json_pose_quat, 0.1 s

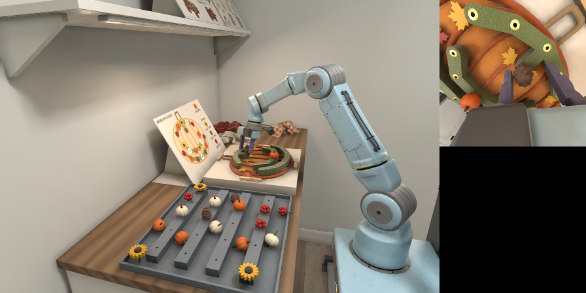R 526 -279 949, 13 17 -98, 81 -58 1, 50. Base. Camera 291 802 1363, 30 -89 -34, -95 -31 -4
{"arm": {"position": [0.526, -0.279, 0.949], "rotation": [0.046, -0.884, -0.455, -0.098], "gripper": 0.050}, "base": [0.000, 0.000, 0.000]}

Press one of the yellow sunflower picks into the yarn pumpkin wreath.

{"arm": {"position": [0.525, -0.277, 0.961], "rotation": [0.046, -0.884, -0.455, -0.097]}}
